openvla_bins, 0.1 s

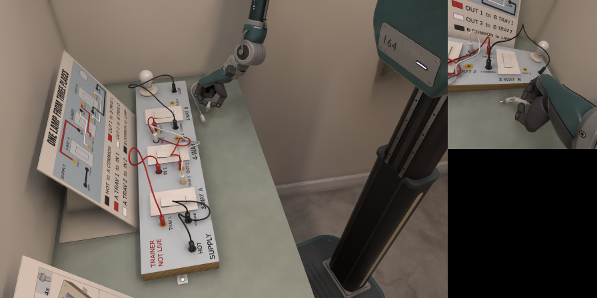R -48 -134 1158, -11 83 55, -92 -29 25, 1, tips 18 34 106, 19 57 108, 6 44 64, -10 42 57, -22 42 52. Base. Camera 787, 1 -69 -72

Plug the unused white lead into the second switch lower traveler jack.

125 121 121 136 118 118 1 128 128 128 128 128 128 128 128 128 128 128 128 128 128 128 128 128 128
